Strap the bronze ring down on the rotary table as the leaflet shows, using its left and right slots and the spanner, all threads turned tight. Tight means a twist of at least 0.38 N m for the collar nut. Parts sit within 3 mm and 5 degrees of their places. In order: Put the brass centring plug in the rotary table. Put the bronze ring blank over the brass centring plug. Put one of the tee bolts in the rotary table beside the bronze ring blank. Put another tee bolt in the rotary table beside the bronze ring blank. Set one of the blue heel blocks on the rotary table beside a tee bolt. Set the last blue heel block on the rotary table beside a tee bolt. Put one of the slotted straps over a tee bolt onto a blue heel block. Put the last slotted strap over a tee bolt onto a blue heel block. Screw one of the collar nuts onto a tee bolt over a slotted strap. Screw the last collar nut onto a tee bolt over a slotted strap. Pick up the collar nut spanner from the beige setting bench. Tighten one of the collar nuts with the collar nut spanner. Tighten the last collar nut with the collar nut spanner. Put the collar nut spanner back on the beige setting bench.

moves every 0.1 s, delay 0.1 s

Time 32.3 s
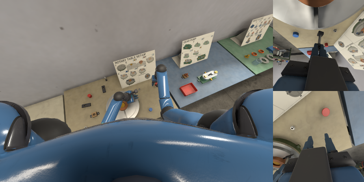C565 R547693356500600500600500505042e553646277 L504690324552579532468484593008e443650231

L505509502490484490500
L501514500497494496500
L500514500
L500511500
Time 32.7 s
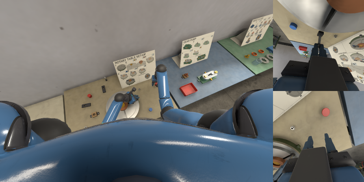C565 R547693356500600500600500505042e553646277 L505695324555577533448500585008e442649231

L500505500
L499501499
hold
hold
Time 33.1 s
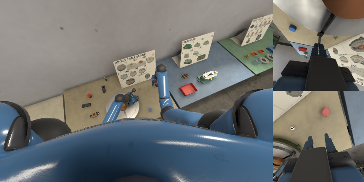C565 R547693356500600500600500505042e553646277 L505697324554577533448500585008e442649231

L500501500
L499503500
L499504500
L499504499499500500520
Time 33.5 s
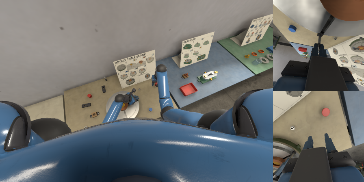C565 R547693356500600500600500505042e553646277 L505698324554577533448500586008e442649231

hold
hold
hold
L500500500
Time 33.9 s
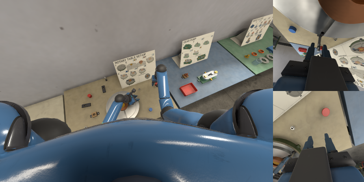C565 R547693356500600500600500505042e553646277 L505699324554577533448500586028e442649231

hold
hold
hold
L500500500500500500472
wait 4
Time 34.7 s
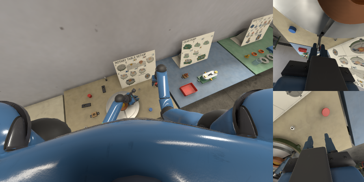C565 R547693356500600500600500505042e553646277 L505699324554577533448500586009e442649231

hold
L499499499
L498499499
L496500498
L496500498
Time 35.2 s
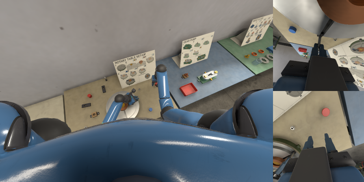C565 R547693356500600500600500505042e553646277 L504699324554577533448500586009e442649231

L496500498
L496500498
L496500498
L496500498
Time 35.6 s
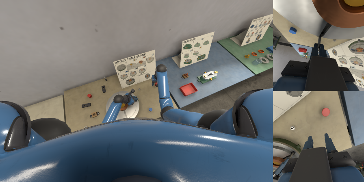C565 R547693356500600500600500505042e553646277 L503699323555577533448500586009e442649229

L496500498
L498500499
hold
hold
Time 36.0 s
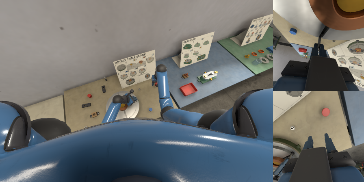C565 R547693356500600500600500505042e553646277 L501699323554577533448500586009e442649228

L497500499
L494500497
L490500496
L488500495
L486500494
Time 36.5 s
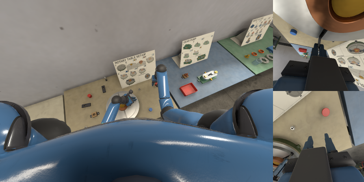C565 R547693356500600500600500505042e553646277 L499699321555577533448500586009e442649226

L485500494
L485499494
L486499494
L488500495
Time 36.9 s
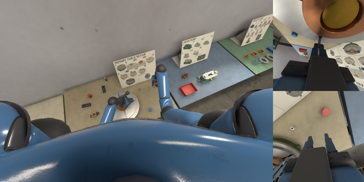C565 R547693356500600500600500505042e553646277 L492699319555577533448500586009e443648222

L491500496
L495500497
hold
hold
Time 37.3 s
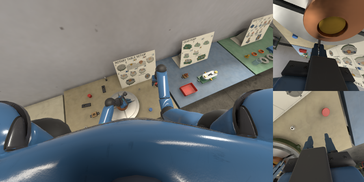C565 R547693356500600500600500505042e553646277 L488699317555577533448500586009e444647219

hold
L500499500500500500513
hold
hold
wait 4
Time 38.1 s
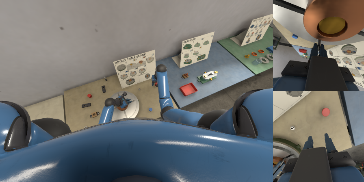C565 R547693356500600500600500505042e553646277 L488699317554577533448500586018e444647219

hold
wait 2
L500492500
L499483500
L497480502501501502500
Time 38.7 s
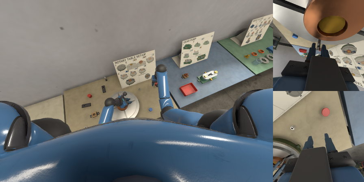C565 R547693356500600500600500505042e553646277 L488697317554577533448500586021e444647219

L494482506502503504500
L486487516505508507500
L475493526507514512504
L464498537509520517500
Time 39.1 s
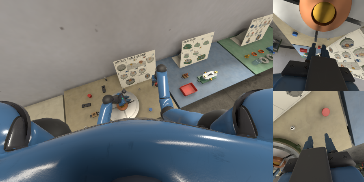C565 R547693356500600500600500505042e553646277 L485690321552579533454493588021e445648222

L457500544510524520506
L454500547510526521500
L453500547509527522505
L452501547508528522500
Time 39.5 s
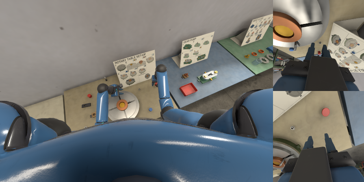C565 R547693356500600500600500505042e553646277 L467689339539587529491472596028e448651242

L452502547507528522500
L452503547505529521500
L453504547504529521504
L453505547503529520500
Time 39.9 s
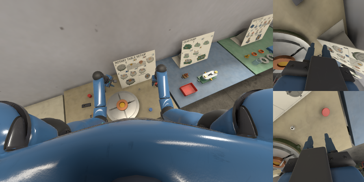C565 R547693356500600500600500505042e553646277 L446690360522594526542467585029e444648267

L455506545501529520500
L459508541500527518500
L464509536499524516503
L472511528499519513500
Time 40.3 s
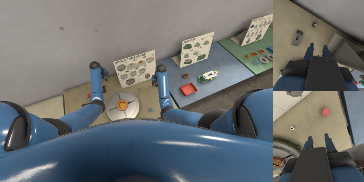C565 R547693356500600500600500505042e553646277 L426693379505598522581484557033e439639288

L480513520499515510500
L488513512499511507500
L495511505500507504500
L499506501500503502500
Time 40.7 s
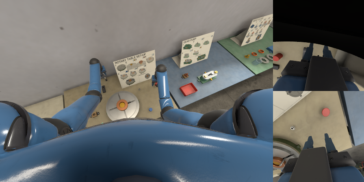C565 R547693356500600500600500505042e553646277 L416698389495598519593498536036e436630300

hold
hold
hold
L500509500
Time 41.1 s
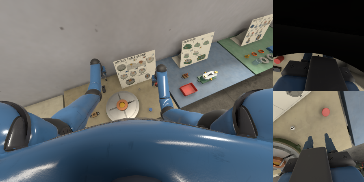C565 R547693356500600500600500505042e553646277 L416700389493598519594500533036e436630301

L500519500500500500492
L500523500
L500524500501500500488
L500519500
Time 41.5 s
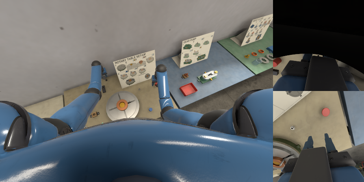C565 R547693356500600500600500505042e553646277 L416707389493598519594500533036e435628302

L500512499
L500506499
hold
hold
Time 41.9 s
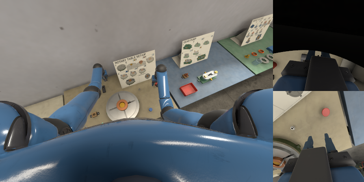C565 R547693356500600500600500505042e553646277 L416713389493598520594500533024e435626304

hold
hold
L500499500500500500476
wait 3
L500500500
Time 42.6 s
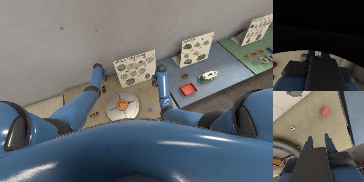C565 R547693356500600500600500505042e553646277 L416713389493598520594500533018e435626304

hold
hold
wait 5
L500500501
hold
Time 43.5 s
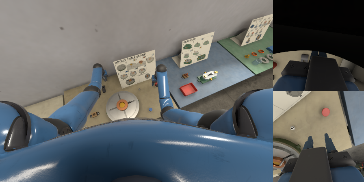C565 R547693356500600500600500505042e553646277 L415713389493598520594500533008e435626305

hold
hold
R498500491 L501492499499497500500
R496500481500500500504 L501482496499494500500
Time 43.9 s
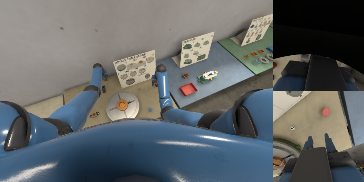C565 R547693356500600500600500505042e553646277 L416713389493598519594500534008e435626305

R494500468 L502472487499488499500
R492500457500500500508 L505468475499482498500
R491502449 L508470461498479498500
R490504445500500500512 L510476450498476498500
